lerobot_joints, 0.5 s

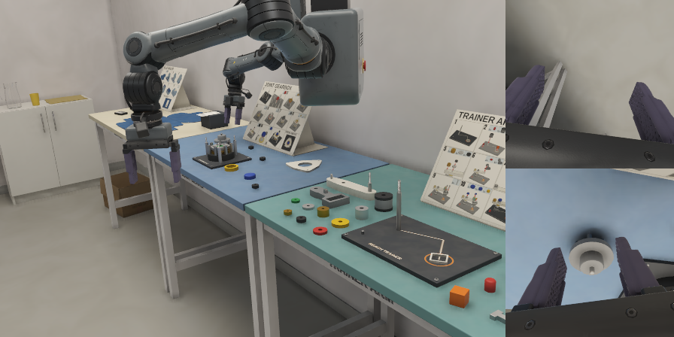R joints 84 42 -142 16 -53 64 22, 549 -640 103, 11 22 -97, -91 41 -1, 56. L joints 1 113 -14 100 -74 20 17, 349 599 248, 0 0 -100, 99 13 0, 94. Torso joints 474. Base. Camera -178 1623 601, 26 -92 -30, -97 -25 -7
{"right_j1.pos": 84.0, "right_j2.pos": 42.1, "right_j3.pos": -141.5, "right_j4.pos": 16.0, "right_j5.pos": -52.7, "right_j6.pos": 63.8, "right_j7.pos": 21.5, "right_grip.pos": 59, "left_j1.pos": 1.4, "left_j2.pos": 113.0, "left_j3.pos": -13.9, "left_j4.pos": 99.7, "left_j5.pos": -73.8, "left_j6.pos": 20.4, "left_j7.pos": 17.3, "left_grip.pos": 100, "t1.pos": 474.4, "forward.pos": 0.0, "left.pos": 0.0, "turn_left.pos": 0.0}

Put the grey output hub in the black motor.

{"right_j1.pos": 78.6, "right_j2.pos": 42.8, "right_j3.pos": -144.3, "right_j4.pos": 15.5, "right_j5.pos": -35.1, "right_j6.pos": 66.2, "right_j7.pos": 38.8, "right_grip.pos": 59, "left_j1.pos": 1.4, "left_j2.pos": 112.9, "left_j3.pos": -14.0, "left_j4.pos": 99.8, "left_j5.pos": -73.8, "left_j6.pos": 20.4, "left_j7.pos": 17.3, "left_grip.pos": 100, "t1.pos": 474.4, "forward.pos": 0.0, "left.pos": 0.0, "turn_left.pos": 0.0}
